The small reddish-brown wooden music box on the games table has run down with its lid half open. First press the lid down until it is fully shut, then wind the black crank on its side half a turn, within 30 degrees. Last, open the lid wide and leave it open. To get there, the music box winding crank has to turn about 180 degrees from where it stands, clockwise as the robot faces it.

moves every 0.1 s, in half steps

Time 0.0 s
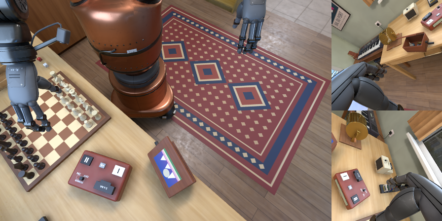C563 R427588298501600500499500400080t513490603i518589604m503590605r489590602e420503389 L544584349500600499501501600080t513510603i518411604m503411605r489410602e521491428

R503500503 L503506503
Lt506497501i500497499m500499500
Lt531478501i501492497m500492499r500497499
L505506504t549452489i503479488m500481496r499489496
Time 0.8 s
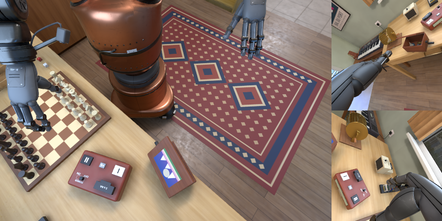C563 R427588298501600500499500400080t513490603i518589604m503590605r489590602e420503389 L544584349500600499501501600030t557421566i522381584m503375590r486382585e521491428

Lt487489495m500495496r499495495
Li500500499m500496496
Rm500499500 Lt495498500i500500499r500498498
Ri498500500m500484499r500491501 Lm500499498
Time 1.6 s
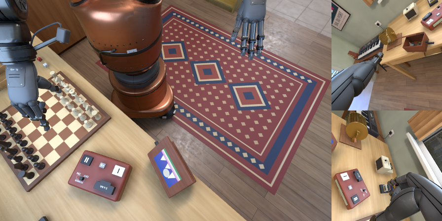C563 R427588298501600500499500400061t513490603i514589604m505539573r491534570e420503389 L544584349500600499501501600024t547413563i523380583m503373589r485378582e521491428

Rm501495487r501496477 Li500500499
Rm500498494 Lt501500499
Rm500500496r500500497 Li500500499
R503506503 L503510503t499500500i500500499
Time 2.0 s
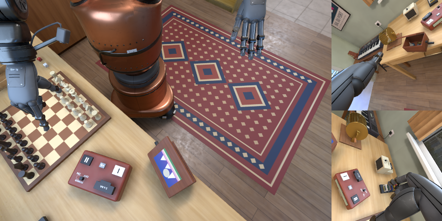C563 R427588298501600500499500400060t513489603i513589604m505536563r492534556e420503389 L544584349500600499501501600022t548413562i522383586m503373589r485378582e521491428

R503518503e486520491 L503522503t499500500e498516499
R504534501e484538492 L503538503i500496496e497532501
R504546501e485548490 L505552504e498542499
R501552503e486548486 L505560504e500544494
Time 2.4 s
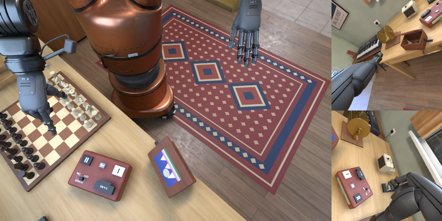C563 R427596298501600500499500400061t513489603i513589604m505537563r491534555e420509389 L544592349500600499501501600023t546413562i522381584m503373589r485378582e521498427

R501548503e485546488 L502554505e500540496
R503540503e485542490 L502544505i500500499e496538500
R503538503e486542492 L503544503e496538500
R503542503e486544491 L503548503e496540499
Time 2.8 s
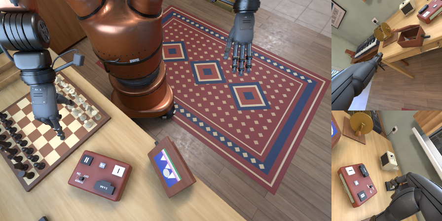C563 R427606298501600500499500400061t513489603i513589604m505537563r491534555e420518389 L544602349500600499501501600022t547413562i522382585m503373589r485378582e522507427

R504542501e486544491 L503546503i500500499e498540499
R503540503e484542492 L503542503i500500499e497538501
R503530503e482538496 L505534504i501497496e493536506
R503514503e484524496 L503520503e493522506
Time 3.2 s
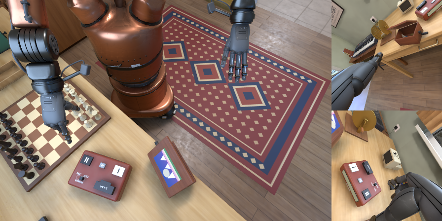C563 R427613298501600500499500400061t513489603i513589604m505537563r491534555e420527389 L544609349500600499501501600022t547413562i522383586m503373589r485378582e521515427

hold
Li500497496
hold
hold
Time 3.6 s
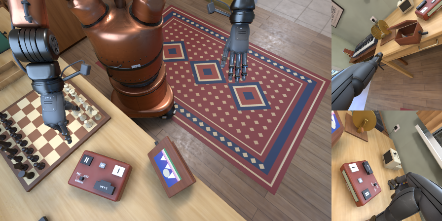C563 R427613298501600500499500400061t513489603i513589604m505537563r491534555e420528389 L544609349500600499501501600023t547413562i522382585m503373588r485378582e521516428

hold
Re476502489
Re466502487
Re461502485
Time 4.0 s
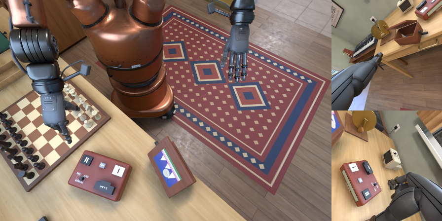C563 R427613298501600500499500400061t513489603i513589604m505537563r491534555e418528389 L544609349500600499501501600023t547413562i522382585m503373588r485378582e521516428

Re459502484
Re458502486
Re458504486
Re456504486
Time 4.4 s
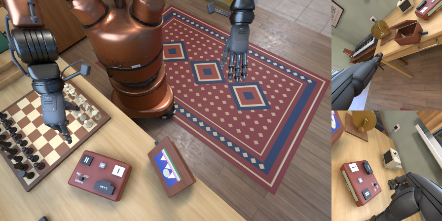C563 R427613298500600500499500400061t513489603i513589604m505537563r491534555e412527387 L544609349500600499501501600023t547413562i522382585m503373588r485378582e521516428

Re454506485
Re453508484
R505504504500502500500t500505501i500495501e457508484 L502508501499502502500
R519508507498508495500t500512501i500489501 L490512486497510501500
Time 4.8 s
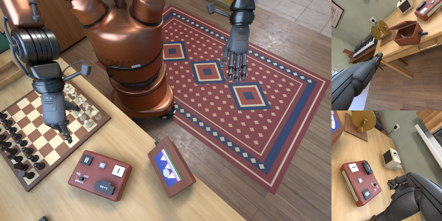C563 R427613298501600500497500400057t513492604i513586605m505537563r491534555e405528386 L543609348500600499502501600023t547413562i522382584m503373588r485378582e521516428

R536514512495514492500t500513501i500486501 L479520466495518502500
R554520516491520490500t500513500i500487500 L470528450494526504500
R562522517490524488500t500512500i500487500 L463530439492530505500
R564524518489526485500t500512500i500493500 L460530436492532505500
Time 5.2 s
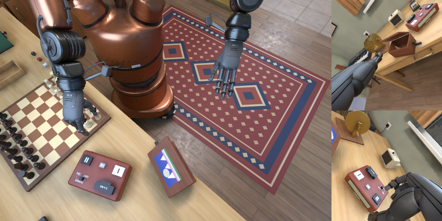C563 R439617300510599492482494402032t513508604i513569605m505537563r491534555e419528389 L535614336496600494522507597023t547413562i522382584m503373588r485378582e525520419

R561526519489528485500t500509500i500491500m500500499r500500499 L458528435492534505500
R561530519488528487500t500503500i500496500m500500499r501500500 L457526433492534505500
R562532517488528487500t500502500m500499500r501500500 L457526433492532505500
R560534516489528485500t500509499i500490499m500500499r500500499 L457524433492534505500e503542430
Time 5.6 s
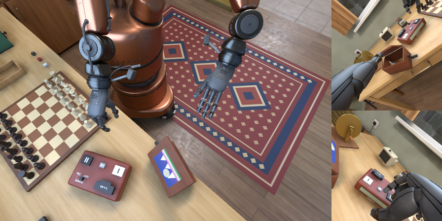C563 R452623303518596481460489409024t513514605i513564605m505536562r492534555e443535396 L525619320491599490546513588023t547413562i522382584m503373588r485378582e530529406

R558536516489528485500t500501500i499500500m500500501r499500500 L457524433492534505500e499546429
R556538517489526485500 L458522431492534505500e496552430
R556542517490526486500m500500501r500500501 L458522431491532507500e494556431
R554546516490528486500 L457520433491532507500
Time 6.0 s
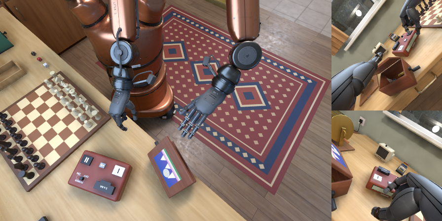C563 R464631306523592469441488420022t513515605i512563605m505536563r491534555e460548404 L515624305484598488566520572023t547413562i522381584m503372588r485378582e530541391

R552548515488528487500i500501500 L459518433490532505500
R548550514488526487500 L457518433490532505500
R544550514490526488500 L461516434492530505500i500500499
R536546512492522488500 L466512442494526504500
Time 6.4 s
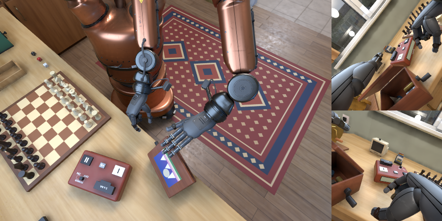C563 R474641308525586456425488435023t513515605i512564605m505536563r492534556e470563409 L505627290477596487581526553023t547413562i522382585m503372587r485378582e527556377

R527536508495516492500 L475508459495520502500
R515518506498508495500 L488504481i500500499
R505506504 L500502496497502501500i501496496
hold
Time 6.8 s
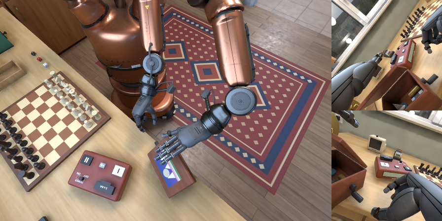C563 R477644309526585453421490439023t513515605i512564605m505536563r492534556e473568410 L502628286475596486584528546023t547413562i522383585m503372587r485378582e524565371

R502502501499500502500
R502502501 Li500498497
Li500500499
hold
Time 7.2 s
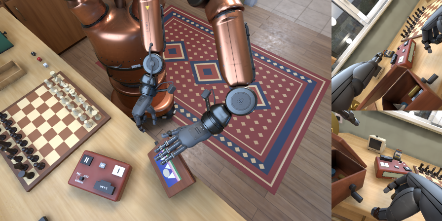C563 R477644309525585453421489439023t513515605i512564605m505536563r492534556e473569411 L503628286475596486584528546023t547413562i522382585m503372587r485378582e524565371

Li500500499
L503502503i500500499
R504502501 Li500497496
L503502503
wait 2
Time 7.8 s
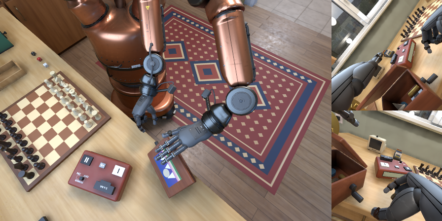C563 R477645309525585453422489439023t513515605i512564605m505536563r492534556e473569410 L503628286475596486584528547023t547413562i522382585m503372587r485378582e525565372

L496532511500502500500
L493562519501502498500m500498498
L507568520
L521560519
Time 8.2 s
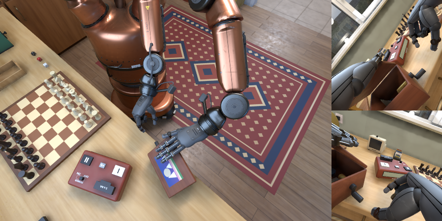C563 R477645309525585453422489439023t513515605i512564605m505536563r492534556e473569410 L503639289476596487585527546024t547413562i522382585m503370585r485378582e526568371

L524556515m500499498
R504502501 L519552512m500500499
R507506492 L512542509m500501500
R511512483 L507528505m500501501
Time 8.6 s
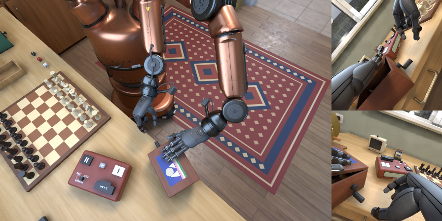C563 R478645307525585453421489439023t513515605i512564605m505536563r492534556e473569410 L507649291476596487585527546024t547413562i522381584m503371585r485378582e529575371

R516516474500502500500 L504518501
R520518469 L501516503i500498497
R521518467501502498500 L502522505i500498496
R519518467 L503528508
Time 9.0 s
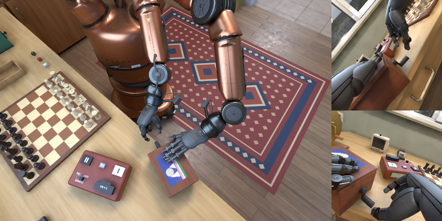C563 R481649300525585453420490440023t513515605i512564605m505536563r492534556e471575403 L507652291476596486584528546026t547413562i522379582m503370584r485378581e529577371

R517516472 L505534508i501499497
R512514481 L505540508i501502502m501502502
R508508490 L505536508i502503502m501503503
L503530508i502503502r500503504
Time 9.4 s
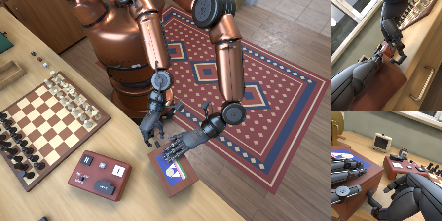C563 R483650297525585453420490440023t513515605i512564605m505536563r492534556e469579398 L507655291473595484583531545030t547413562i522375576m503366578r485374576e530581371

Li502504503m502505507r500504505
Li502505504m502506508
Lt502500500m502507510
Li502505505m502508511r500506508
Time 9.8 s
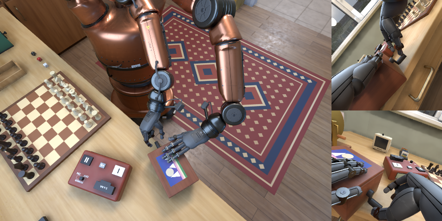C563 R483650297525585453420490440023t513515605i512564605m505536563r492534556e469579398 L507655292473595484583531546030t548413562i522375573m503365577r485373575e531581371

R505502498 Li502506506m502509512r500507509
Lt498500501i502506507m502510513r500508510
Li502507508m502511514r500509511
R503504499 Lt497499501i501507509m502512515r500510511
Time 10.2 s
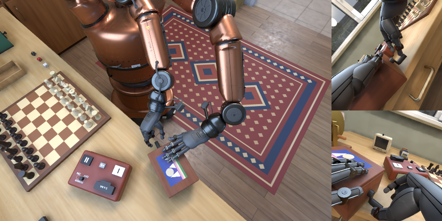C563 R483650296525585453421490440023t513515605i512564605m505536563r492534556e468579397 L507655291473595484583532545029t547413563i523376574m503366578r485374576e531581371

Li501507509m502514516r501510512
Li501507509m502516517r501511512
R503512497t500505500i500495500 Li501507509m502516517r501511512
R504532491 Lt501500500i501507509m502516517r501512513
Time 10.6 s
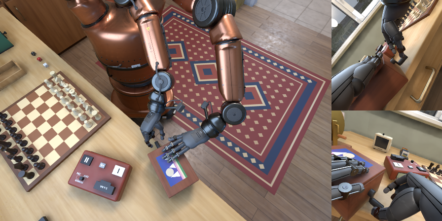C563 R484652296525584453421490440020t513516605i512562605m505536563r492534556e468580397 L507654291472595483583533545027t546412563i523378578m503368582r485376579e531581372

R504542489499498502500t500505500i500495500 L505528508i500507509m502517516
R504540495t500505500i500495500 Lm502517517r501512512
R503530499t500504500i500495500 L505530510t501500500i500507508m502517516r501513513
R503520499t500504500i500495500 Li500508509r501513512
